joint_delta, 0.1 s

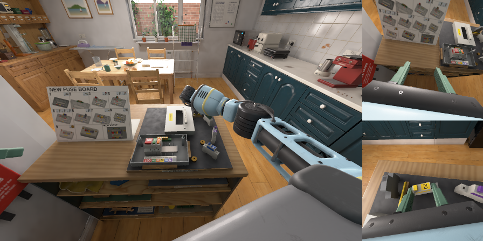R joints 99 20 -86 44 -134 99 112, 655 -375 87, 2 -65 -76, -100 -3 0, 44. L joints 115 81 -74 130 -93 69 27, 453 307 300, 60 -28 -75, -42 -91 0, 62. Torso joints 465. Base. Head -20 40. Camera 157 -29 532, 72 -26 -64, -33 -94 0

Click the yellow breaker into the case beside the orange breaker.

R534513506528508538487490 E501500
